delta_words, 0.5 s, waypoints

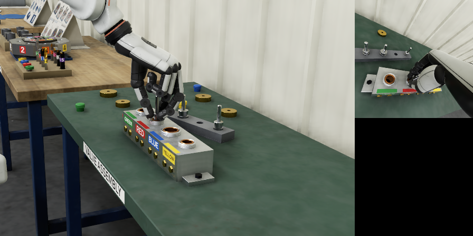R -39 335 1086, 3 100 0, 100 -3 1, 5, tips 21 51 177, 35 75 179, 8 79 178, -14 61 79, -31 59 72. Base. Camera 1275, 1 31 95, 100 -3 0

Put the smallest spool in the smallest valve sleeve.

R right 4 up 11 away 10 tipaway 0 open 16t500491500i499513500m500509500r500498503l501498503
